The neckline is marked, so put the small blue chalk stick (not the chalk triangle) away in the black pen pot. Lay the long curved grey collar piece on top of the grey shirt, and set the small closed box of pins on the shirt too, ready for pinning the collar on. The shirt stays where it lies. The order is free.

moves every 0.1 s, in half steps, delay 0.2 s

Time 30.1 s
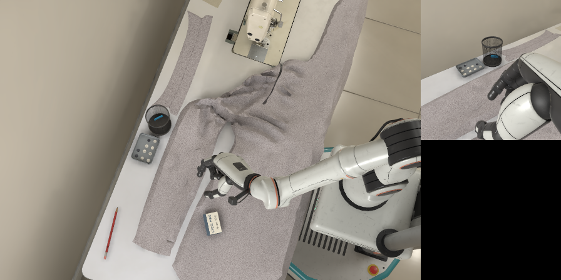C573 R495902337447582480466501594028t522532677i522601678m509562606r486557593l470555584e612774331

R488484615516486492500t500505499i500496499m500500499r499500500l501500500
R488484613516484492500t500500501i500502500m500500501r500500501l500500501
R487484611518482490500i499502500
R486484612518480488500
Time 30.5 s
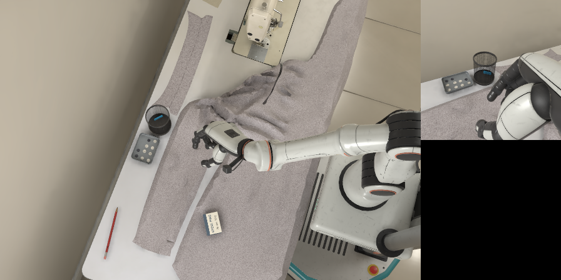C573 R492899361455587481455495589024t522534676i522598678m509562605r486557594l470555585e613773335

R484486614518478488500
R483488609520476489500
R480496599520474486500
R474506588519472485500
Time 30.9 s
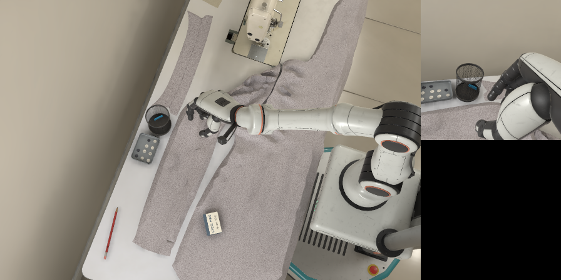C573 R489896385466593485440490579025t522534677i521599678m509562605r486557594l469555585e608775341

R469518576519472485500
R464524563517470486500
R458530553514468486500
R456536544514470486500
